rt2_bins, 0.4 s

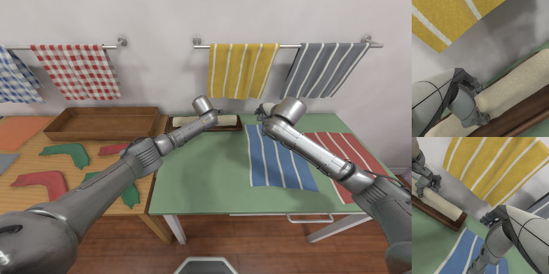R 697 -259 944, 21 0 -98, 98 0 21, 104, tips 9 -10 133, 25 112 135, 7 113 136, -11 113 132. L 850 3 845, 15 1 -99, -99 -4 -15, 42, tips 13 -18 135, 26 -76 136, 7 -76 136, -11 -76 132. Base. Head 0 46. Camera 138 -2 1426, 69 0 -72, 0 -100 0

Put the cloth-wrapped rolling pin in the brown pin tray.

0 128 128 128 128 128 128 0 128 128 128 128 128 128 128 128 128 128 128 128 126 128 126 128 129 128 186 128 127 128 128 128 128 128 128 128 128 128 128 128 128 128 128 128
